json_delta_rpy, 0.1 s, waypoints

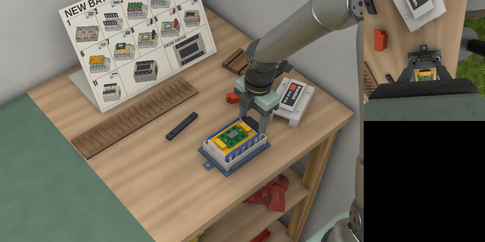R 462 -110 67, 0 0 -100, -100 -1 0, 59. Base. Camera -104 582 1065, 51 -41 -75, -63 -78 0

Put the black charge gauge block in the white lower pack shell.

{"arm": {"position": {"x": 0.0, "y": 0.0, "z": -5.4}, "rotation": {"roll": -0.1, "pitch": 0.8, "yaw": 0.0}, "grip": 0.50}, "base": {"forward": 0.0, "left": -0.5, "turn_left": 0.0}}
